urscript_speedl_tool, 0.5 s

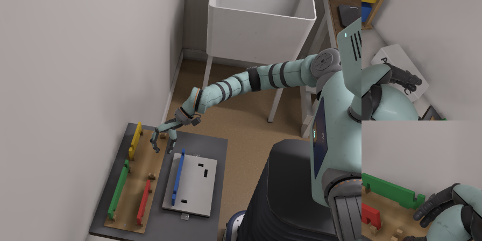R -20 914 636, -8 80 -60, -99 0 12, 23, tips 13 21 104, 18 57 105, 4 57 104. L 24 768 228, -48 15 86, 75 -44 49, 81, tips 13 10 103, 18 -89 104, 3 -89 105. Base. Camera 1032, 3 77 64, 100 -4 0

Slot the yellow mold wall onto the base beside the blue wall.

speedl(in_tool([-0.123, 0.183, -0.059, -0.03, -0.05, 0.07]), a=5) # right
rq_move(169) # right
set_thumb([0.000, 0.000, 0.000]) # right
set_index([0.000, 0.002, 0.000]) # right
set_middle([0.000, 0.000, 0.000]) # right
speedl(in_tool([0.000, 0.000, 0.000, 0.00, 0.00, 0.00]), a=5) # left
rq_move(0) # left
set_thumb([0.000, 0.000, 0.000]) # left
set_index([0.000, 0.000, 0.000]) # left
set_middle([0.000, 0.000, 0.000]) # left
set_base([0.000, 0.000, 0.000])
